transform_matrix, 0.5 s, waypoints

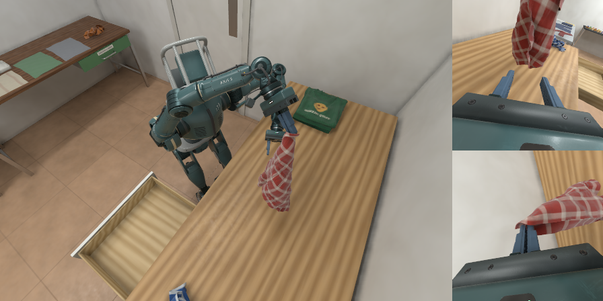R 547 28 1413, 81 -12 -57, -59 -9 -81, 3. L 427 179 1009, 60 -73 -33, -77 -64 0, 55. Base. Camera 740 -378 1902, -46 35 -82, 65 76 -4
right matrix: -0.042 -0.586 0.810 0.547 -0.989 -0.093 -0.118 0.028 0.145 -0.805 -0.575 1.413; gripper: 0.003
left matrix: 0.214 -0.771 0.600 0.427 -0.257 -0.637 -0.727 0.179 0.943 0.001 -0.334 1.009; gripper: 0.055
base: 0.000 0.000 0.000

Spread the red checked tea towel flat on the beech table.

right matrix: -0.041 -0.585 0.810 0.547 -0.988 -0.094 -0.119 0.029 0.146 -0.805 -0.575 1.413; gripper: 0.005
left matrix: 0.214 -0.771 0.600 0.455 -0.257 -0.637 -0.727 0.141 0.943 0.001 -0.334 0.994; gripper: 0.052
